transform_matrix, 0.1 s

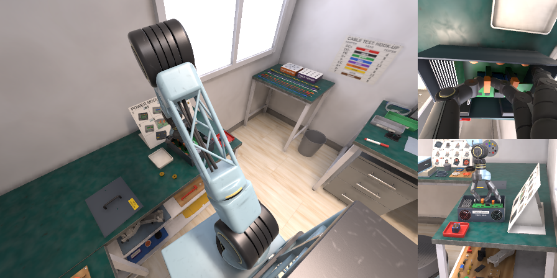R 678 -96 83, 8 -18 -98, 97 24 4, 8, tips 0 -17 174, 30 100 175, 0 14 177, -30 100 175. Camera 6 159 862, 58 -38 -73, -55 -84 0
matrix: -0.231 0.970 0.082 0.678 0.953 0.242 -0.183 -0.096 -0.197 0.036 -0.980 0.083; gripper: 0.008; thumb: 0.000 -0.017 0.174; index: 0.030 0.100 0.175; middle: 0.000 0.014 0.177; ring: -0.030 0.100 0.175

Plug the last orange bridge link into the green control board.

matrix: -0.235 0.970 0.058 0.679 0.958 0.242 -0.156 -0.097 -0.165 0.019 -0.986 0.077; gripper: 0.000; thumb: 0.000 -0.006 0.170; middle: 0.000 -0.007 0.168
